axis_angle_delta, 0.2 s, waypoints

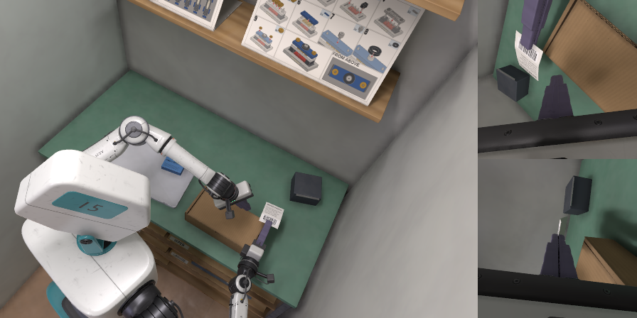R 557 -248 964, 94 30 -14, -13 -4 -99, 0. L 544 -147 983, 43 -26 -87, -74 45 -50, 0. Base. Camera -1 -392 2179, 47 29 -83, 68 -72 14

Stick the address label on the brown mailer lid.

right position: -5.0 1.6 -0.1; rotation: 0.08 -0.26 -0.96 4.2; gripper: 0.0
left position: 0.0 0.0 0.0; rotation: 0.51 -0.74 0.43 0.1; gripper: 0.0
base: 0.0 0.0 0.0
